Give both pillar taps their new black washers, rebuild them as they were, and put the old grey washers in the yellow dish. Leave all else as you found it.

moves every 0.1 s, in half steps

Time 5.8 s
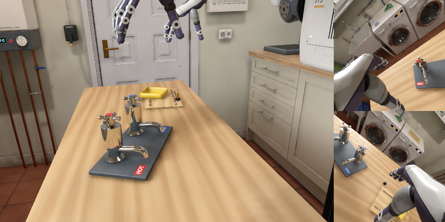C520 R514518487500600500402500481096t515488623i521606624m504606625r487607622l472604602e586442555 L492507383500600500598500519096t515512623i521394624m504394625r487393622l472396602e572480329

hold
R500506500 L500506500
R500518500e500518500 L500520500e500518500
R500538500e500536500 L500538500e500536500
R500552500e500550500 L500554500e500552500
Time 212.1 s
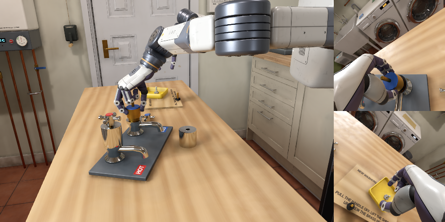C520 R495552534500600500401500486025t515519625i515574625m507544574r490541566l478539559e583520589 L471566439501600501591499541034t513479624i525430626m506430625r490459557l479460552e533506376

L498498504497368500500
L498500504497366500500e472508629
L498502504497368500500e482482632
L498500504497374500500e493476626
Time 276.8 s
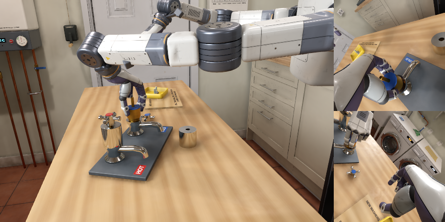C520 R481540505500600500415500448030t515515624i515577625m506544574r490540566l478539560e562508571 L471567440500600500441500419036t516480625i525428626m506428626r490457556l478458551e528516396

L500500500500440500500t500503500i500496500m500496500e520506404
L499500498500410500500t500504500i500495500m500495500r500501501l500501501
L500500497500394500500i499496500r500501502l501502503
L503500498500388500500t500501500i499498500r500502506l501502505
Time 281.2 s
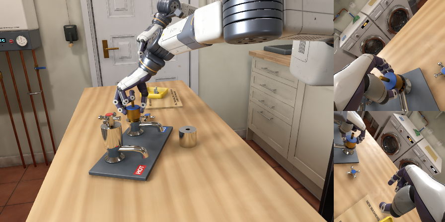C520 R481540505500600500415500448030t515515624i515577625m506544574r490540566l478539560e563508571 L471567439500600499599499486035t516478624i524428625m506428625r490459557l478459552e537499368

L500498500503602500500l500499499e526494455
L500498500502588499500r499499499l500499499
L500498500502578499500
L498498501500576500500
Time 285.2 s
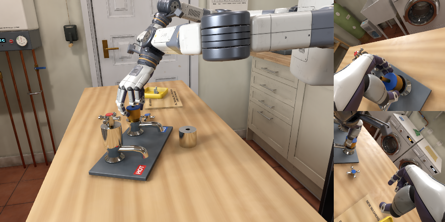C520 R481540505500600500415500448030t515515624i515577625m506544574r490540566l478539560e562508571 L470567439499600501557500582045t515484624i524423625m506423625r490460566l479461560e530510387

L503504500498378497500e481484617
L503502500498380497500e489482614
L500496500499392498500
L501498502500410500500e500508586
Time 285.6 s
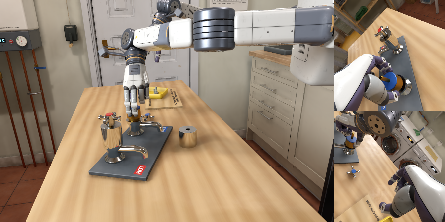C520 R481540505500600500415500448030t515515624i515577625m506544574r490540566l478539560e562508571 L471567440500600500485500599045t515484624i524423625m506423625r490460566l479461560e527508408

L502502499500442500500
L499500498500474500500
L500500500500494500500
L500500500
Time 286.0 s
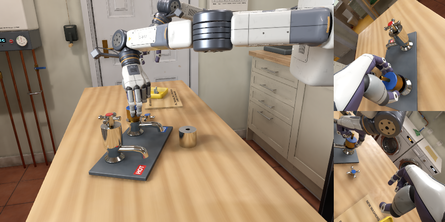C520 R481540505500600500415500448030t515515624i515577625m506544574r490540566l478539560e562508570 L471567440500600500467500595045t515484624i524423625m506423625r490460566l479461560e528510415

hold
Lt500495500i500504500m500505500
L500500500500502500500
L500500500500504500500t500495500i500504500m500505500
L500500500500506500500t499500500i500504500m500500499
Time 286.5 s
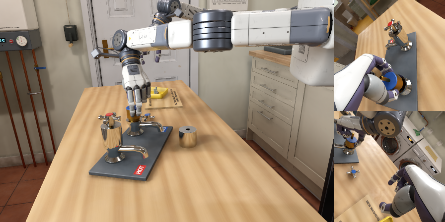C520 R481540505500600500415500448030t515515624i515577625m506544574r490540566l478539560e562508570 L471567439500600500469500595038t515480624i524427625m506427626r490460566l479461560e527509415

L500500500500516500500t500499500i500500501m500501500
Re498500501 L500500500500540500500t500490498i500503499m500505498r500500499l500500499e497480462
L500500500500570500500t501482496i499507498m500509498r500500497l500500497
L500500500500596500500t501486497m500508498l501500497
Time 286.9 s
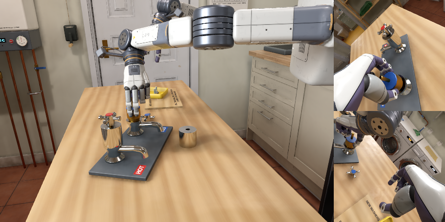C520 R481540505500600500415500448030t515515624i515577625m506544574r490540566l478539560e562508571 L471567440500600500492500600036t516478624i524427625m506427625r490460565l479461558e527507408

L500498500500612500500t500486497i499508499m500508498r500500497e507466404
L500498500500618500500r500500497l501499497
L500498500500620500500e520470394
L500498500500620500500r500500497l500500498
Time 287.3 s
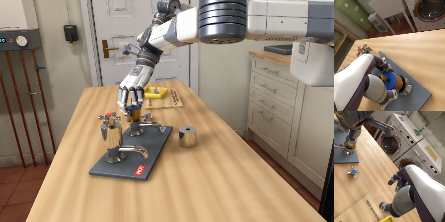C520 R481540505500600500415500448030t515515624i515577625m506544574r490540566l478539560e562509570 L471567439500600499563500578036t516478624i523427625m506428625r490460561l479460555e529501390

L500498500502622499500r500499497l500500498e531482396
L500500500502622499500t501483496i499508498m500508498l500500498
L500500500502620499500t501481496i499510498m500509498r500499498l500499498e540496407
L500498500501618502500t501479495i499511498m500510497
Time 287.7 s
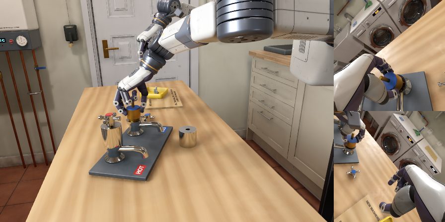C520 R481540505500600500415500448030t515515624i515577625m506544574r490540566l478539560e562508570 L471567439501600499600499508035t516478624i523427625m506428625r490459558l479460552e535499371

L500498500501610502500r500499498l500499499e532496440
L500500500503596500500l500499499
L500498500502584499500r499499499
L500498500502578499500
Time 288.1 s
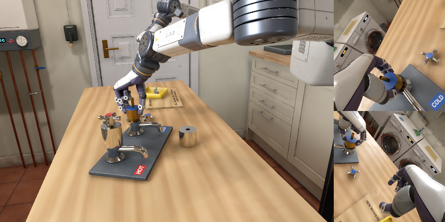C520 R481540505500600500415500448030t515515624i515577625m506544574r490540566l478539560e562508570 L471567439500600499584500445035t516478624i524427626m507428625r490458556l478459551e540500362

L500498500502578499500
L500498500503578500500
L500498500501572502500t500487497i499508498m499507498r500498499l500499500
L501498502500566500500e487530522
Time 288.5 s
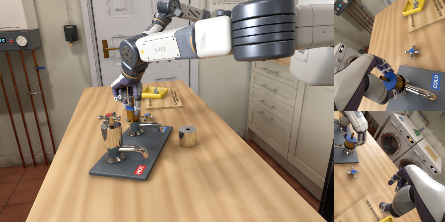C520 R481540505500600500415500448030t515515624i515577625m506544574r490540566l478539560e562508570 L471567439500600500547500412035t516478624i524427626m506428625r490458556l478458551e540507362

L501498502500562500500m500507498r500499500
L500498500500560500500t499486497
L500498500500560500500
L500500500500560500500t498484496m500507498
